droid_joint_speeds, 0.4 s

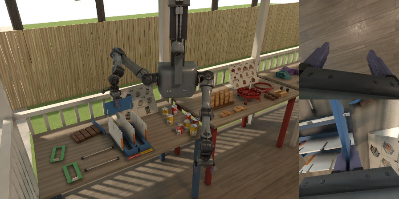R joints 31 133 -27 132 -72 34 -6, 243 -496 1065, 0 0 -100, -85 -52 0, 10. L joints 51 -8 -7 41 -1 -92 12, 675 126 775, 0 0 -100, 0 100 0, 94. Torso joints 349. Base. Camera 1784 -166 1872, -89 -4 -44, -2 100 -4

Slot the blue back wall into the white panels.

[0.04, -0.06, -0.11, 0.05, 0.05, -0.12, 0.03, 1.00, 0.00, 0.00, 0.00, 0.00, 0.00, 0.00, 0.00, 0.00, 0.000, 0.000, 0.000, 0.000]
